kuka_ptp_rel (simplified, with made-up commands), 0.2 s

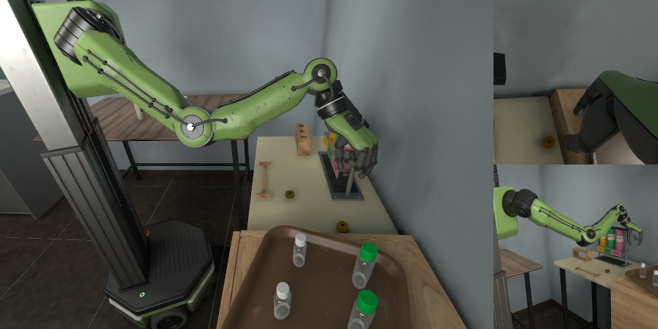R joints 42 35 70 -90 45, 595 -524 957, -1 1 -100, 43 -90 -1, 21, tips 15 21 125, 15 72 125, 6 43 74, -10 40 66. Torso joints 702. Base. Camera 236 -906 1292, 23 81 -55, 95 -30 -6

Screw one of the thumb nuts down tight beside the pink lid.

PTP_REL {A1 -3.26, A2 -0.18, A3 -3.99, A4 6.42, A5 2.39}
GRIP(24.1)
SET_thumb({thumb_x 0.5, thumb_y -0.9, thumb_z -0.2})
